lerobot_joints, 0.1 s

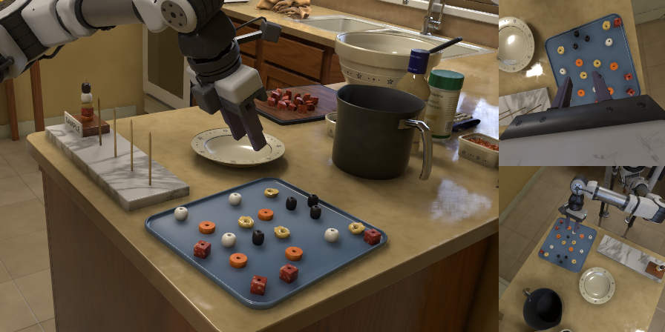R joints -37 110 66 114 89 95 -73, 695 -179 167, 47 -6 -88, -12 -99 0, 38. Torso joints 565. Camera 142 -720 466, 66 63 -41, 71 -70 7
{"j1.pos": -37.3, "j2.pos": 109.6, "j3.pos": 65.7, "j4.pos": 114.1, "j5.pos": 88.9, "j6.pos": 95.0, "j7.pos": -73.1, "grip.pos": 34, "t1.pos": 565.0}

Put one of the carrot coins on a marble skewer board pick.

{"j1.pos": -40.3, "j2.pos": 106.8, "j3.pos": 68.2, "j4.pos": 121.0, "j5.pos": 91.5, "j6.pos": 92.8, "j7.pos": -76.2, "grip.pos": 34, "t1.pos": 565.0}
